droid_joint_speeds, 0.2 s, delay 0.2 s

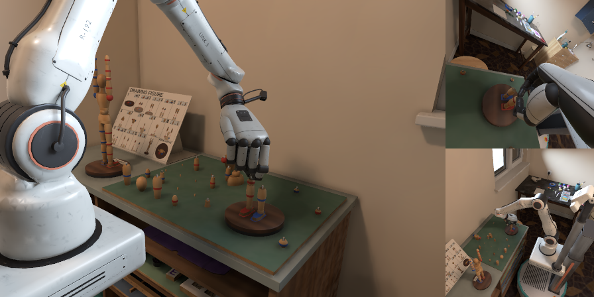R joints 0 21 109 -60 90 111, 508 -133 126, -1 -2 -100, -53 -84 3, 0, tips 24 56 154, 27 76 156, 9 64 89, -14 61 80, -31 60 72. Torso joints 461. Base. Camera -158 -517 435, 78 56 -29, 59 -81 4

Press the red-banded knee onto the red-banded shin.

[0.00, -0.06, 0.01, -0.01, 0.05, -0.05, 1.00, -0.016, -0.100, 0.050, -0.016, 0.090, 0.055, 0.000, 0.000, 0.000, 0.000, 0.000, 0.000, 0.000, 0.000, 0.000, 0.000, 0.000, 0.000, 0.00]
